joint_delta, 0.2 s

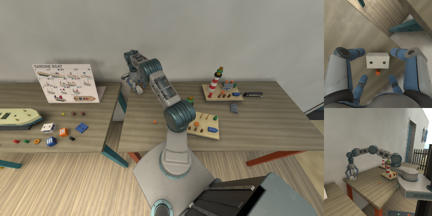R joints 41 -39 62 49 1 69 38, 713 -129 66, 0 0 -100, 75 -66 0, 98, tips 0 -58 157, 58 0 158, 0 59 158, -58 0 158. Torso joints 593. Base. Head -35 54. Camera 0 121 755, 48 -34 -81, -58 -82 0

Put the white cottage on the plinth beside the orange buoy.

R501500514505499481500490t500505500i495500500m500495500r505500500 B500500500
